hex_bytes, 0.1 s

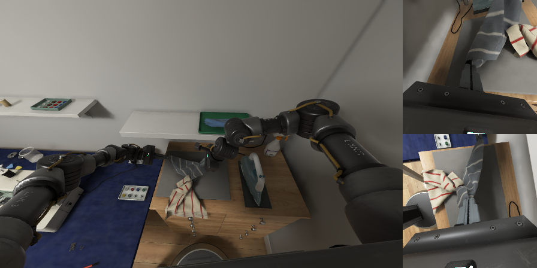R 7 574 364, -40 88 24, 6 -24 97, 2. L -225 689 482, 84 51 20, -6 44 -89, 2. Base. Head -5 45. Camera 1644, 0 71 71, 100 0 0

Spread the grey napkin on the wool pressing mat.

7F47FA81D8058177F9F9689787B7B97D17E47B0F9E800800800800800
